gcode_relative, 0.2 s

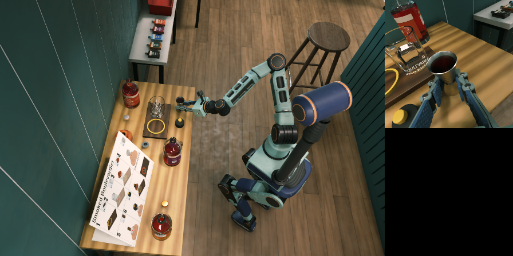R 577 170 890, 82 18 -53, 22 -98 1, 26. Base. Camera -99 1011 2330, 31 -45 -84, -75 -65 7

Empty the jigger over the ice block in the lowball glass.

G91 G1 X0.0 Y0.0 Z0.0 A0.0 B0.0 C0.0 S0.2
